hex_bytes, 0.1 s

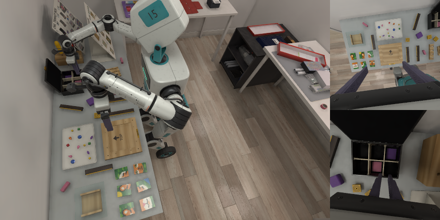R -530 1036 917, -1 100 0, -20 0 98, 22. L -176 696 384, 0 100 0, -28 0 96, 128. Base. Camera 1121, 9 85 52, 99 -10 0

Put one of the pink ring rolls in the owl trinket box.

6CC87F7E68037E98A3842800800800800800800000800800800
